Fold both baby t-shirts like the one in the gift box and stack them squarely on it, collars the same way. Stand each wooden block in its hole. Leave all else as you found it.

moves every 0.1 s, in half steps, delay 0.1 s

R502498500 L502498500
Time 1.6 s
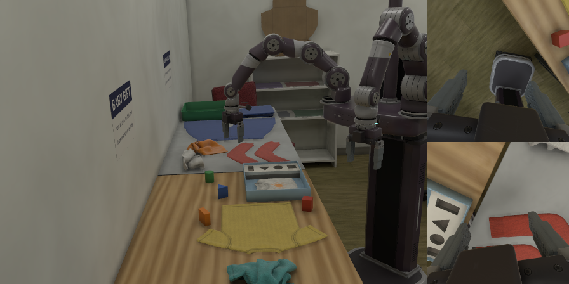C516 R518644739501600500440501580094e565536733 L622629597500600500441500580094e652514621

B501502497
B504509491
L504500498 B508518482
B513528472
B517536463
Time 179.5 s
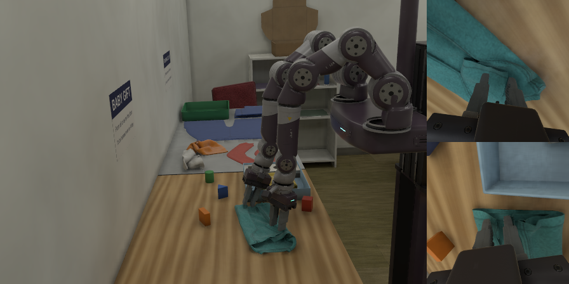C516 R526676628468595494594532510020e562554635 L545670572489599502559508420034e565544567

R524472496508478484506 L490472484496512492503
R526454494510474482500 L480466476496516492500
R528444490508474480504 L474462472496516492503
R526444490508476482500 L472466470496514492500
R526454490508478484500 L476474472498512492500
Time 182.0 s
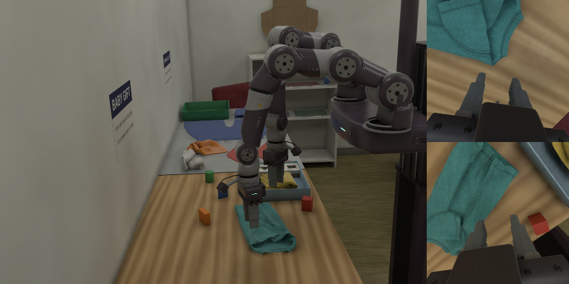C516 R551650614500600500559500581039e559523618 L523655550505600500522499402040e547533551

R502500502
hold
hold
R508504480500486504500 L502500502502500500500
R515508458502470506500 L502502502
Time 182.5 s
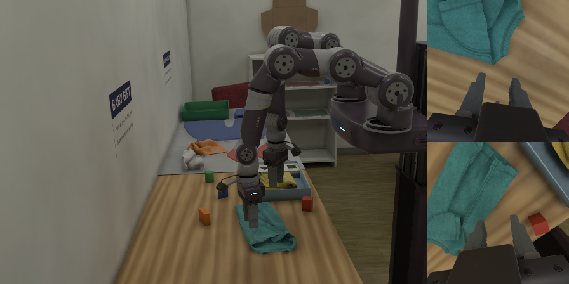C516 R551651612499600500556501583039e560524617 L522655551505600500522499402040e547533551

R521512438502464508500 L504506500502500500500
R527514426502464508500 L506508500502500500500
R529518416502466506500 L504510502
R525518416500468506500 L504510504502500500500
R517512450500480504500
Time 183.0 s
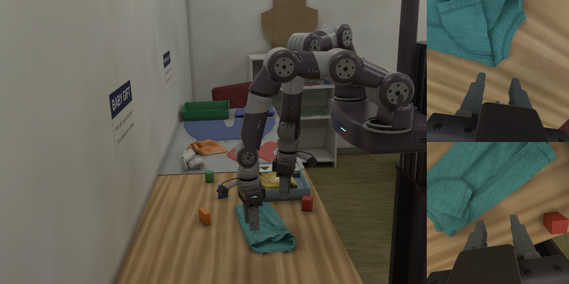C516 R556655592493600501527501596039e575530604 L523658551505600502522501402040e546535551

R508504484500492500500
L500498502500500500500
R504502494498496500503 L498500502500500500503
R507510464500484504500 L498504502
R509516436502472506500 L504510502502500500500
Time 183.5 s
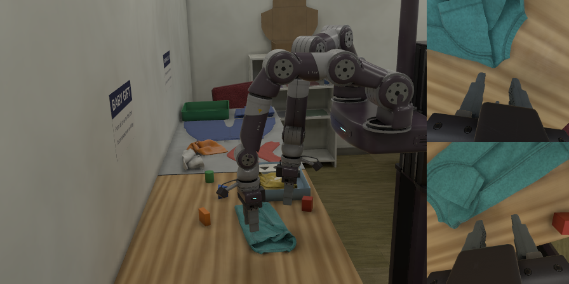C516 R557657587491600500519501598042e577533601 L523659551505600502522501402040e546536551

R505518422504466504500 L506516502
R499518422504466500500 L506516502504500500500
R495520420504464500500 L504516502
R493520428502468500500 L506512502504500500500
R495512456502480500500 L508504502
